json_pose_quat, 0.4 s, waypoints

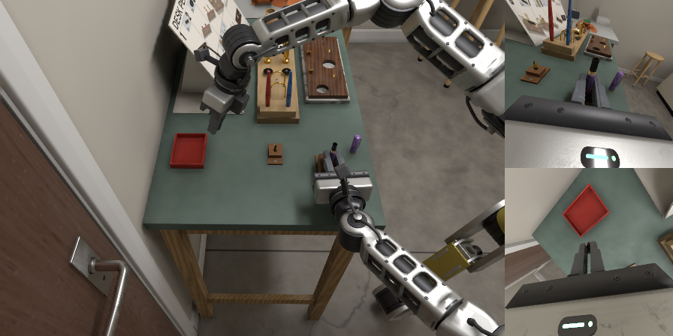R 532 -515 963, 31 -9 -95, -75 -63 -19, 7. L 307 -375 908, -32 -93 -17, -94 33 0, 13. Base. Camera 660 29 1553, -22 -55 -80, -92 38 -1
{"right": {"position": [0.532, -0.515, 0.963], "rotation": [0.027, -0.888, 0.429, -0.162], "gripper": 0.007}, "left": {"position": [0.307, -0.375, 0.908], "rotation": [0.524, 0.444, -0.624, 0.373], "gripper": 0.013}, "base": [0.000, 0.000, 0.000]}

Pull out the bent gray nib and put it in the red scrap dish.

{"right": {"position": [0.591, -0.555, 0.921], "rotation": [0.050, -0.844, 0.493, -0.204], "gripper": 0.000}, "left": {"rotation": [0.523, 0.445, -0.624, 0.373], "gripper": 0.001}}
